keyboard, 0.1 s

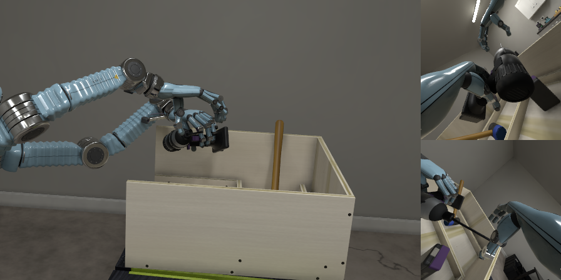R -6 387 1472, 30 95 -7, 86 -24 45, 100, tips 16 31 126, 25 147 127, 7 147 127, -12 148 122, -28 151 106. L -6 505 1673, 38 86 -33, -50 49 71, 50, tips 16 -49 128, 24 -112 128, 6 -119 128, -12 -125 123, -28 -120 107. Camera 766, 2 28 96, 100 -6 0

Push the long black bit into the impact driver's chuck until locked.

R> d1 w1 i4 q1 j1 L> x15
